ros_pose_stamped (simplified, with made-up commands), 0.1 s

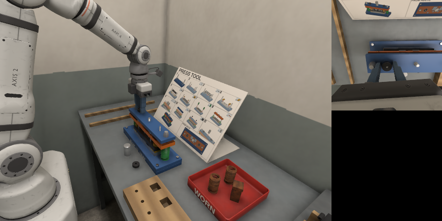R 481 129 144, 1 0 -100, 9 -100 0, 33. Base. Camera 187 -529 490, 48 76 -44, 85 -52 4
pose: {position: {x: 0.4805, y: 0.1292, z: 0.1441}, orientation: {x: -0.999, y: -0.043, z: -0.003, w: 0.001}}
gripper: {position: 0.0327}
base: {forward: 0.0000, left: 0.0000, turn_left: 0.000}

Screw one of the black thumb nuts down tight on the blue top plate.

gripper: {position: 0.0000}
base: {forward: 0.0002, left: 0.0000, turn_left: 0.000}
